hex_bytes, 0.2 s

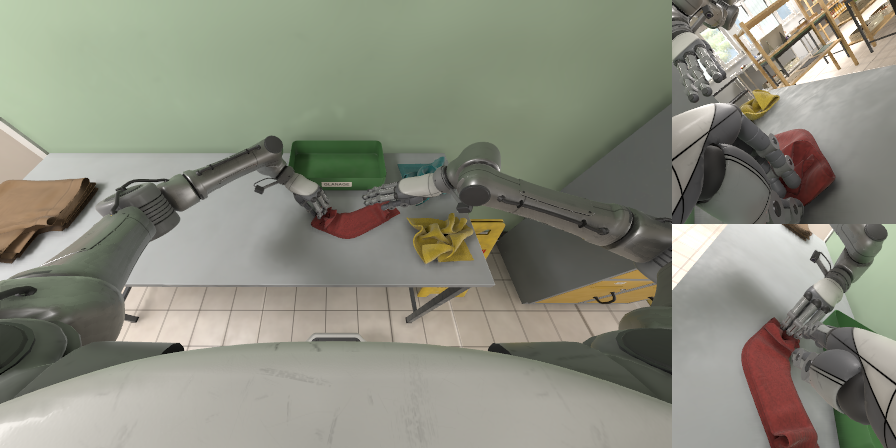R 191 536 377, 0 100 0, -95 0 31, 39, tips 30 105 101, 29 155 105, 5 165 110, -19 157 106. L -66 631 447, 30 94 -15, -85 33 41, 8, tips 17 -39 134, 25 -63 135, 6 -62 135, -11 -63 131. Base. Head 0 57. Camera 1454, 0 84 54, 100 0 0

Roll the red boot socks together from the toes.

8008008008008008009EF8008008008008008008008008008008008007FE7E78028678047FFFFC8057E0800800823800800828801800827801800800800800800
